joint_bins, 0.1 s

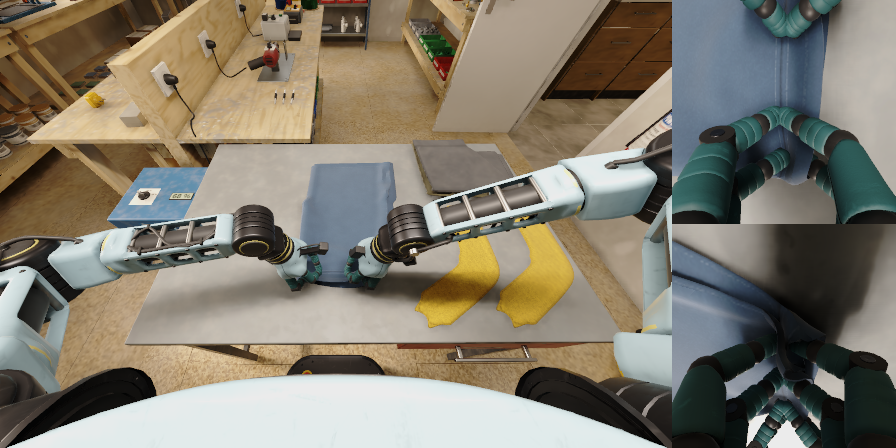R joints 103 38 -126 128 -105 42 93, 345 -48 142, 6 34 -94, -100 2 -6, 2, tips 18 -8 127, 19 10 126, -19 4 132, -19 -5 132. L joints 59 50 -83 130 65 -69 79, 344 61 141, 7 -34 -94, -100 -3 -6, 0, tips 19 1 131, 19 -8 132, -19 -2 125, -19 14 127. Torso joints 693. Base. Head 0 55. Camera 124 0 661, 57 0 -82, 0 -100 0

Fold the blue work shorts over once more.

129 128 128 129 128 129 129 0 128 128 128 128 128 128 128 128 128 128 128 128 128 129 129 129 129 128 128 0 128 128 128 128 128 128 128 128 128 128 128 128 128 128 128 128 128 128
